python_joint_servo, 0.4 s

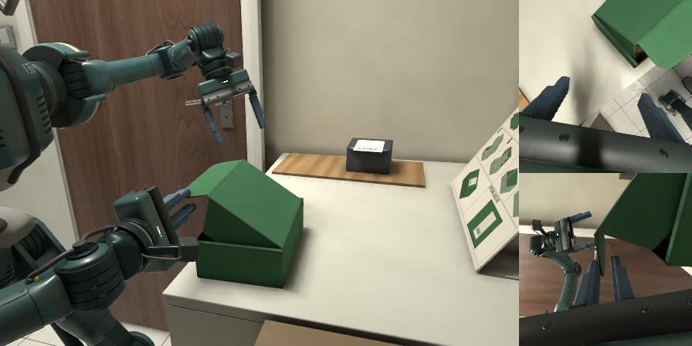R joints 37 42 -54 108 -44 34 -6, 424 9 135, 9 100 2, 28 -1 -96, 16. L joints 105 72 -89 122 -90 80 -7, 438 277 191, 37 -14 -92, -79 -56 -24, 91. Torso joints 345. Base. Camera 692 -509 382, -25 91 -33, 97 25 -3
right.servo_j([0.650, 0.726, -0.941, 1.877, -0.765, 0.590, -0.110])
right.gripper.move(0.016)
left.servo_j([1.836, 1.265, -1.561, 2.126, -1.566, 1.400, -0.115])
left.gripper.move(0.091)
torso.move(0.345)
base.move(0.000, 0.000, 0.000)

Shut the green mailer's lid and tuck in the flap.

right.servo_j([0.901, 0.813, -1.046, 1.713, -0.825, 0.773, 0.143])
left.servo_j([1.828, 1.009, -1.553, 2.099, -1.542, 1.490, -0.138])
left.gripper.move(0.100)
